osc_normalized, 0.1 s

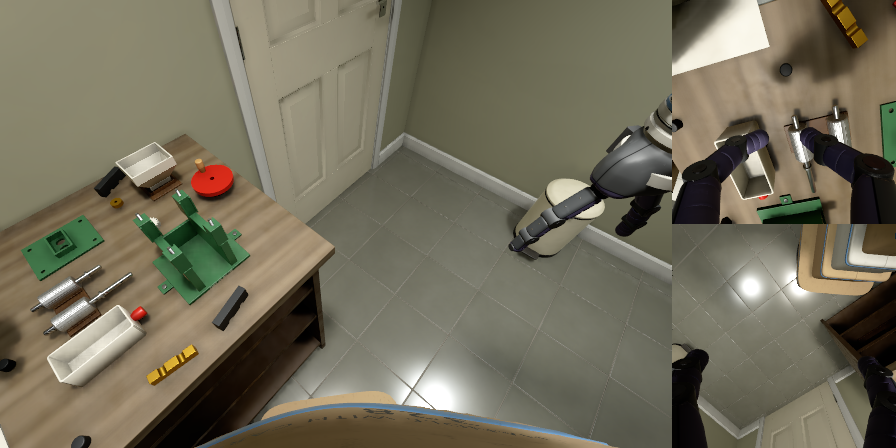R 269 -334 257, 0 0 -100, -3 100 0, 126, tips 0 -74 146, 0 74 147. L 299 493 132, -1 -1 -100, 88 47 -1, 26, tips 0 22 146, 0 -21 147. Base. Camera 89 -8 577, 59 -8 -80, -13 -99 0

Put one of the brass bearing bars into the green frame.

[-0.001, 0.003, 0.001, 0.000, 0.000, 0.000, -1.00, 0.000, 0.000, 0.000, 0.000, 0.000, 0.000, 0.027, 0.148, -0.061, -0.005, 0.001, 0.208, 0.58, 0.000, 0.000, 0.000, 0.000, 0.000, 0.000, 0.000, 0.000, 0.000]
